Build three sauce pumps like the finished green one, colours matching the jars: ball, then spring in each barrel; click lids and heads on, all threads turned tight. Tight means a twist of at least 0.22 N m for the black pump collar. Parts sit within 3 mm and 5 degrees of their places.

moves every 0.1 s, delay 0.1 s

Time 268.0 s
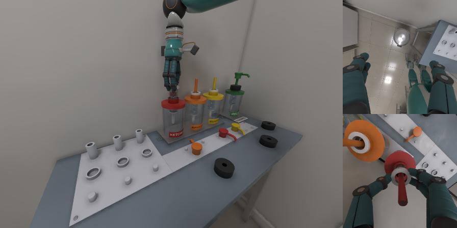C524 R501520359499600497467497406031t500476644i512524646m488525646e570449333 L380481243499600500571501571126t500575645i512426647m488426647e396435171 E455524

R500517500
R500511500t500527489i500478492m500476491
R500505500t500510497i500492498m500492498
Rt500499500i500501500m500501500
Rt500498500i500502500m500502500
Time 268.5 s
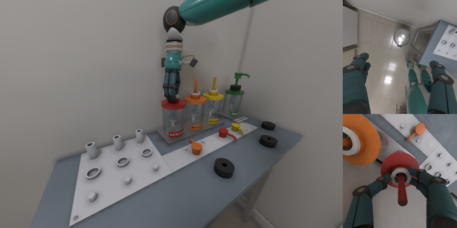C524 R501528359499600497467497406032t500475644i512524646m488525646e569452334 L380481243499600500571501571126t500575645i512426647m488426647e396435171 E455524

Rt500498500i500503500m500503500
Rt500497500i500504500m500504500
Rt500493500i500507500m500506500
Rt500493501i500508501
Rt500496501i500505501m500503500
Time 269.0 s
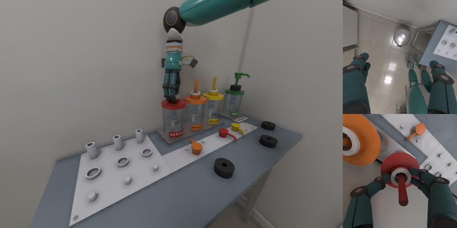C524 R501529359499600497467497406043t500470645i512529646m488530646e569452334 L380481243499600500571501571126t500575645i512426647m488426647e396435171 E455524

Ri500501500
Ri500499500
hold
R500499500
R500494500
R501488499e501492498
R505484498500499500500
